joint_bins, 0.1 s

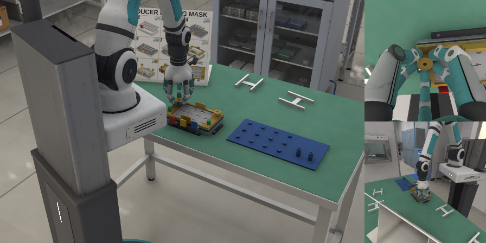R joints -24 26 131 1 23 154, 410 154 55, 0 0 -100, -65 -76 0, 25, tips 0 -21 147, 20 -5 147, 12 17 147, -13 16 147, -20 -7 147. Torso joints 715. Base. Camera -474 -977 919, 52 65 -56, 78 -63 -1

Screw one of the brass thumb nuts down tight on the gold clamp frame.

128 128 129 127 127 88 50 128 126 128 129 128 128 128 129 128 127 129 128 127 128 128 128 128 128 128
